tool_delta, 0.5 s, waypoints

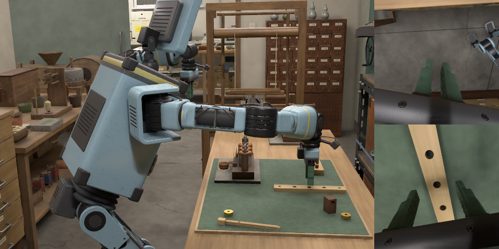R 423 610 1630, 0 100 0, -14 0 -99, 59. L 3 408 2237, 0 100 0, -40 0 -92, 14. Base. Camera 671, -1 24 97, 100 3 0

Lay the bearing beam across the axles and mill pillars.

R500500535500500500500 L500500500 B500500500
